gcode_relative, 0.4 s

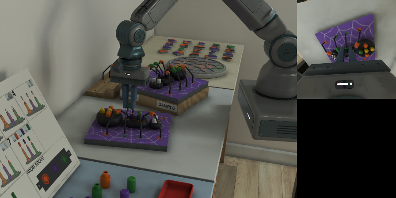R 562 216 914, -1 0 -100, 96 -26 -1, 12. Base. Camera 465 1450 1419, 3 -93 -36, -100 -5 5

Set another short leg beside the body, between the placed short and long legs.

G91 G1 X0.7 Y-0.2 Z-6.2 A0.0 B0.0 C0.0 S0.4
